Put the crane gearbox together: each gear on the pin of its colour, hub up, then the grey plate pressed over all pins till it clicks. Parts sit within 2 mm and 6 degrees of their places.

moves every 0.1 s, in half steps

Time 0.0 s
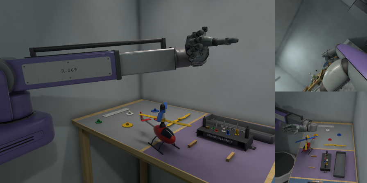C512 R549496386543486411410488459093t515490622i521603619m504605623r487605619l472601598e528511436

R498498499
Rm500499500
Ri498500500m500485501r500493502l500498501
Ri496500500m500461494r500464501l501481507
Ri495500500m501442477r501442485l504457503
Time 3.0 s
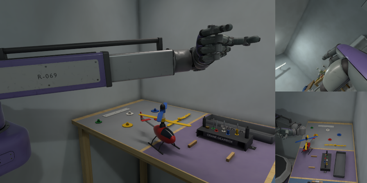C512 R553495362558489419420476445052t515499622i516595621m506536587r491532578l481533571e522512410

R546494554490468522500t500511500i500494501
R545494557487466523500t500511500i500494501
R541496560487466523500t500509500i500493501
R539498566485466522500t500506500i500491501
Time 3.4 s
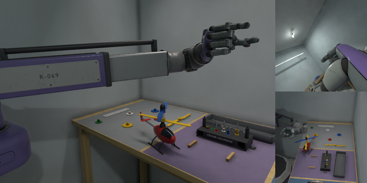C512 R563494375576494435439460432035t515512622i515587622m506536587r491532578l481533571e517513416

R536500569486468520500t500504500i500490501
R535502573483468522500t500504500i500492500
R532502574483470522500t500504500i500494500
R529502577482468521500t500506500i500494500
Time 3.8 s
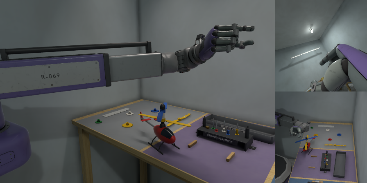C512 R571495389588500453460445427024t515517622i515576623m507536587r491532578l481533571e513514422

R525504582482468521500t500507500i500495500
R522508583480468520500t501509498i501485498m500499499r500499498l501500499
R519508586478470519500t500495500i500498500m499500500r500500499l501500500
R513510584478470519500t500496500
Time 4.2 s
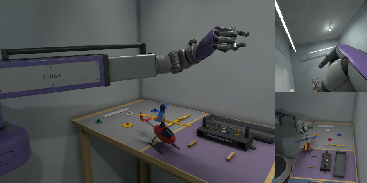C512 R576497407596507471484431430011t516524621i516565622m506536586r491531578l482532570e509515428

R509510589478470519500t499499501m500500501
R505512589477470517500t500504500
R502514591475470516500
R498516591475470516500
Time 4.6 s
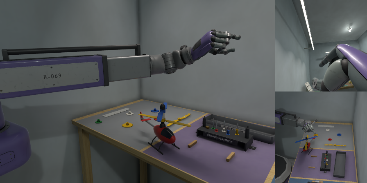C512 R578500426598516489507420441015t515523622i515571623m506536587r491532578l482532570e504516433

R494518590475470514500
R489520592475470514500
R486520589474470514500
R482522589474470514500
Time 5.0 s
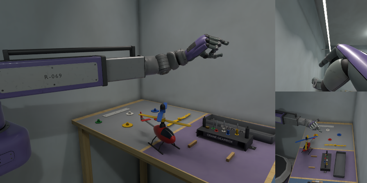C512 R576504445597525504525412459015t515524622i515571623m506536587r491532578l482532570e499518438

R477524590472470511500
R471526588472470511500
R467526588472470511500
R464528585473470509500
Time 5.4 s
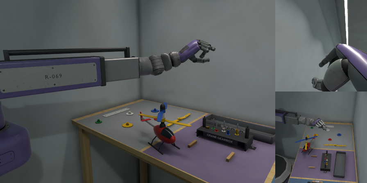C512 R571510463592535517537409483015t515524622i515571623m506536587r491532578l482532570e493518442

R462530584471470508500
R459530581472470507500
R455530579472470507500
R450532577472470507500
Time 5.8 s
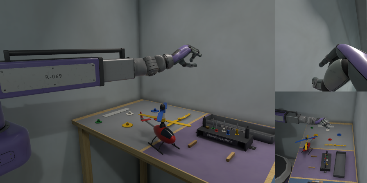C512 R562516480586543527543410508015t515524622i515571623m506536587r491532578l482532570e488520446

R450532571473470505500
R467520543484480503500
R485508516
R496500500499498502500
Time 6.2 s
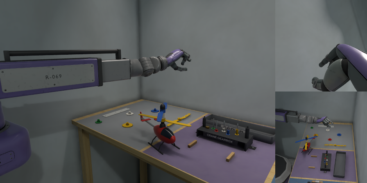C512 R555521490581549533542413525015t515524622i515571623m506536587r491532578l482532570e485520448

R499498497
hold
hold
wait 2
R499496497
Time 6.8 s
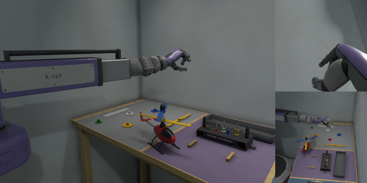C512 R555521490580549533543413526015t515524622i515571623m506536587r491532578l482532570e485520448

hold
hold
R501498498
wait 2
R476512525489488500500
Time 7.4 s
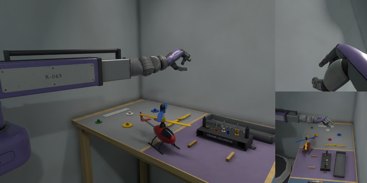C512 R555521490580549533542413526015t515524622i515571623m506536587r491532578l482532570e485520447

R453528551478476502500
R438536564471470502500
R436536563473470503500
R431536559474470501500
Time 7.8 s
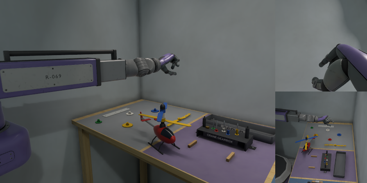C512 R543529503573557538536421549015t515524622i515571623m506536587r491532578l482532570e480521450

R430538555472468500500
R428538550472468500500
R427538545474468501500
R424538542474468501500
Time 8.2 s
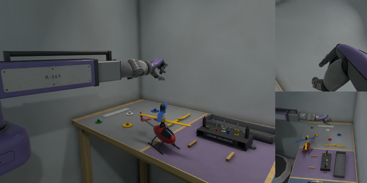C512 R528537513565564542523432570015t515524622i515571623m506536587r491532578l482532570e475522453

R421538541475466499500
R421538534475466499500
R422538533475466499500
R422538526475466499500
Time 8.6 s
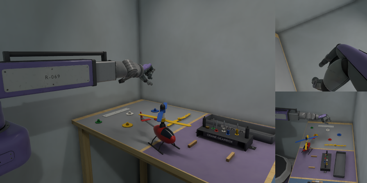C512 R512545521556571543504446584015t515524622i515571623m506536587r491532578l482532570e469522456

R419538523475466497500
R419538517477466498500
R418538514477466498500
R417536510477466498500
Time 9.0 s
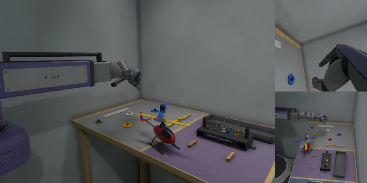C512 R495554524548576543483460590015t515524622i515571623m506536587r491532578l482532570e464523458

R419534506477466498500
R421534500479464499500
R419534500479464499500
R421532494480464497500
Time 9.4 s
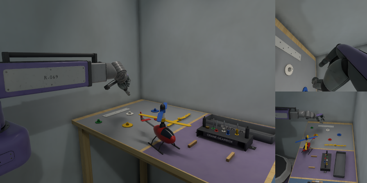C512 R478561525540582542460474588015t515524622i515571623m506536587r491532578l482532570e458524460

R421530489480464497500
R422530486482464497500
R421530483481464499500
R424528480481464499500
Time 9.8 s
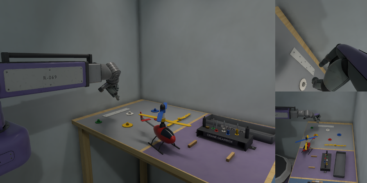C512 R462568522532586540439486578015t515524622i515571623m506536587r491532578l482532570e453525461

R426526476481462499500
R428524471481462499500
R426526468481462499500
R434532467483464500500
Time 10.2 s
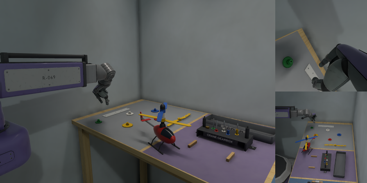C512 R447573516523591536421497561015t515524622i515571623m506536587r491532578l482532570e447525462

R439540469485466501500
R460544476489478500500
R481544489494490500500
R493530495497496501500
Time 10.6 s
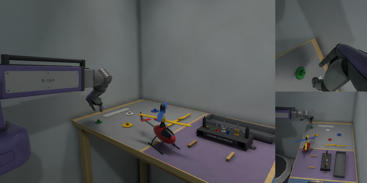C512 R440582512519593533413500550015t515524622i515571623m506536587r491532578l482532570e444530463

R499510497
hold
hold
hold
R506516496
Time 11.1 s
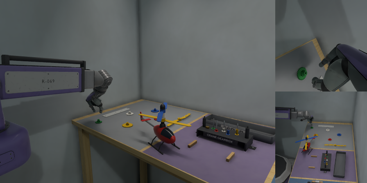C512 R440583512518593533413500549015t515524622i515571623m506536587r491532578l482532570e444532463

R509532493
R508540495
R505534498
R503522497
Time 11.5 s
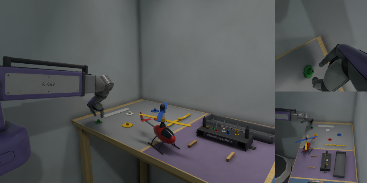C512 R441590511518593533413500549015t515524622i515571623m506536587r491532578l482532570e445537463

hold
hold
hold
R501508498t500503500i500493499
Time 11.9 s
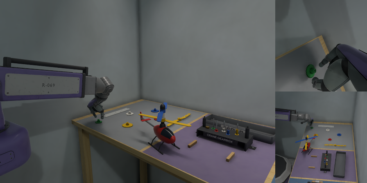C512 R441591511518593533413500549015t515524622i515571623m506536587r491532578l482532570e445538463

R499516497t500505500i501492499
R499518497
R500514500t500504500i500499500
R500508500t500504500
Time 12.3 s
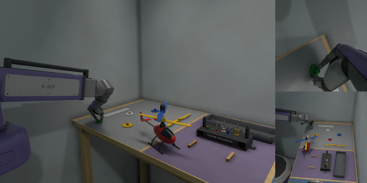C512 R441595511518593533413500549006t515529622i516564622m506536587r491532578l482532570e445541463

R501504498t500504500
Rt500505500i500498500
Rt499505500i500497500
Rt499505500i500496499
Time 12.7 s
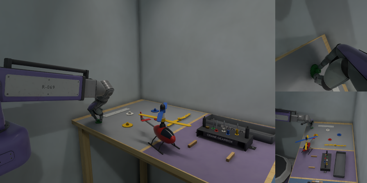C512 R441595511518593533413500549000t515535622i516562622m506536587r491532578l482532570e445542463

Rt500504500i501496499
Rt500504500
Rt500501499i499505501
Rt501505497i500501500m500499497r500499498l501500499
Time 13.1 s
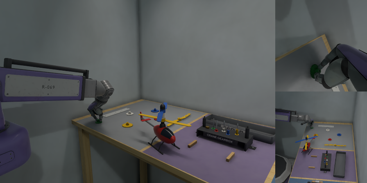C512 R441595511518593533413500549000t515537622i516563622m506536587r491532578l482532570e445542463

Rt501506497i500497499m500498496r500499496l501499496
Rt501506498m500498496l502499496
Rm500498496r500499496l502499496
Ri500497500m500498496r500499496l502499496
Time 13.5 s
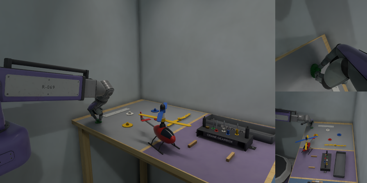C512 R441595511518593533413500549000t516539621i516562622m506534583r492530574l483531565e445542463

R503486499t500504499m500498496r500499496l501499496
R504462500500502500500m500498496r500499496l501500496
R526446504500510500500t500506499i501494499m500499496r500499496
R560446510500522500500i501494499m501499496r500499496l500500498
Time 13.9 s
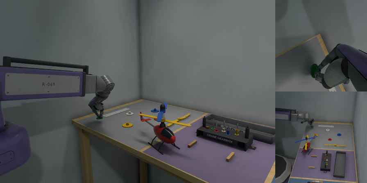C512 R444588512520593531415500553000t516539621i516562622m506533579r492529570l484531561e446537463

R591458513502534501500t500508498m501499496r500499496l500500498
R606472514502538501500t500509497i501494499m500499496r500500496
R614480509503540499500m500499496
R614484504501540498500
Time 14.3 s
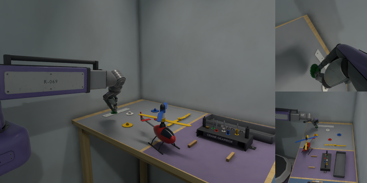C512 R466582514527593526431499573000t515540622i516561622m507532576r492529567l483531559e457532463

R617482497501542498500
R616482492501542498500m500500497r500500497
R616482486503542499500
R615484483503540499500
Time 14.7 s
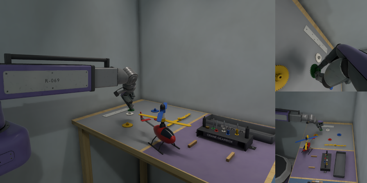C512 R489579512533593518455498589000t515540622i516561622m507532573r492529566l483531558e470530462

R615484477501540498500
R615484473501540498500
R613484467501540498500
R610484464501538498500
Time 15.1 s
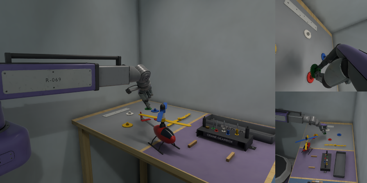C512 R512576507536593509480498598000t515540622i516561622m507532573r492529566l483531558e483527459

R610484458501538498500
R607484453501538498500
R604484449501538498500
R604484445501538498500
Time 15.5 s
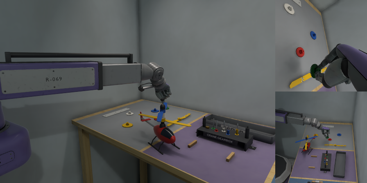C512 R534573498537593500506498600000t515540622i516561622m507532573r492529566l483531558e495525455

R601484442501538498500
R599484437501538498500
R595484433501538498500
R593484428501538498500t502509497
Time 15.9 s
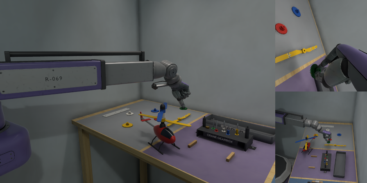C512 R554570485536593491532497595000t515540622i516561622m507532573r492529566l483531558e507523449

R589486427501538498500
R589486422500538500500
R586486419498536499500
R580490419499536497500
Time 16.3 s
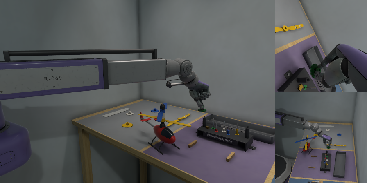C512 R571568469532593482555497584000t516540622i516561622m507532573r492529566l483531558e519521442

R562502431499530497500
R542518452501520498500
R520524475500510500500
R506514489
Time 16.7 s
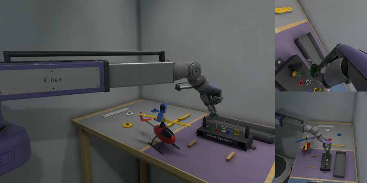C512 R579571461530593479565496576000t516540622i516561622m507532573r492529566l483531558e526523437

R499504497498502499500
hold
hold
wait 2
R499502497499500504500
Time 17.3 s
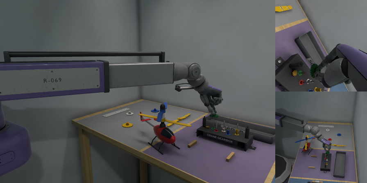C512 R579571461530593478565497576000t516540622i516561622m507532573r492529566l483531558e526524438

R498506495498500506500
R498510495
R500508496499500502500
R499508497
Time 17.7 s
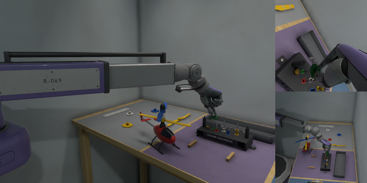C512 R579574460528593477565499576000t516540622i516561622m507532573r492529566l483531558e527524437

R498508499
R498512499
R500518500
R500524500
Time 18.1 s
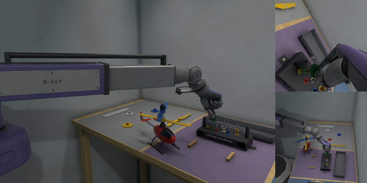C512 R579576460528593477565499576000t516540622i516561622m507532573r492529566l483531558e527527437

R498530499
R498534499
R499532497
R501524498
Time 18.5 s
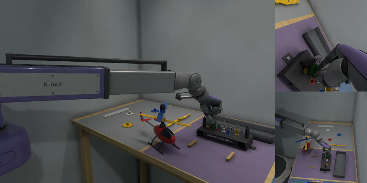C512 R579583460528593477565499576000t516540622i516561622m507532573r492529566l483531558e527533438

R498514499
R498504499
hold
hold
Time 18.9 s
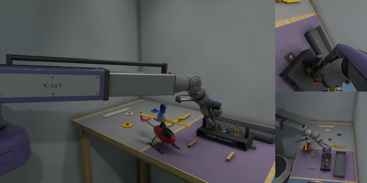C512 R579585460528593477565499576000t516540622i516561622m507532573r492529566l483531558e527534438

R500500500t500505498i500497499r500500499
Rt501500500i500501500r500500501l501500500
Rt500499500r499500500l499500500
R498496499i500501500r500500499l499500500
Rt500499500i500501500r500500499l500500501
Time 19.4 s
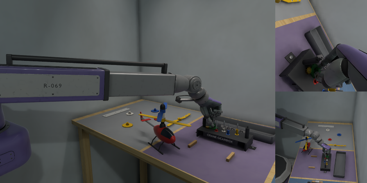C512 R579585460528593477565499576000t516538622i516563622m507532573r492529566l482530558e527535438

R499494497t500499500i500501500l501500500
R499494497t500495500i499505501m500500501r500500501l501500501
R498488499t500489500i499508501m500501503r499501505l500500502
R500474500t499487500i499509500m500500507r499501506l500501509
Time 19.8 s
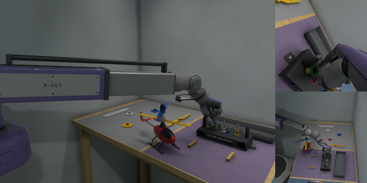C512 R579584460528593477565499576005t516531622i515569623m507533575r492529569l482530560e527534437

R497456501i500505500m500502509l500501506
R489434507500496500500i500501500m500502506r500501503l500501505
R477422521500492500500m500503505r500501503
R453446544500486500500m500501503r500501503l500501502
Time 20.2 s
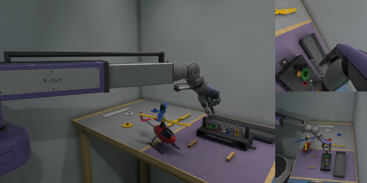C512 R576571463529593478562499578014t515524622i515572623m507535583r492531574l482531566e525524438

R433484565498480499500m500501503r500501503l500501502
R423510576498476499500m500501503r500501503l500501502
R420518577500476500500l500501504
R420520577502476501500
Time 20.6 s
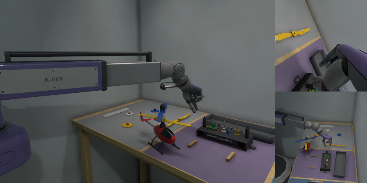C512 R561573478532593482549500587015t515524622i515571623m507536586r492532577l482532569e514523447

R420520577500476500500l500500503
R422520578500476500500l500500501
R422520578500476500500l500500501
R422520578502474501500
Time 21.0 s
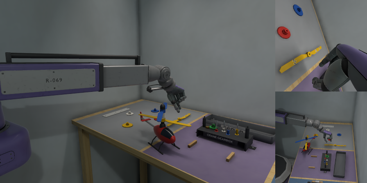C512 R545577494535593487534500594015t515524622i515571623m507536587r492532578l482532570e503527457

R423520576502474501500
R420520577500476500500
R423520576500476500500
R429528570500478500500
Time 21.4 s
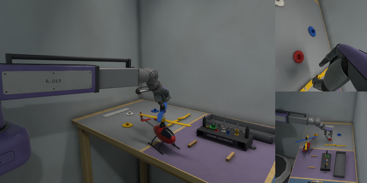C512 R529582510537592493517500598015t515524622i515571623m507536587r492532578l482532570e492531467

R440538559502480501500
R461544537
R484540515501494503500
R497526501
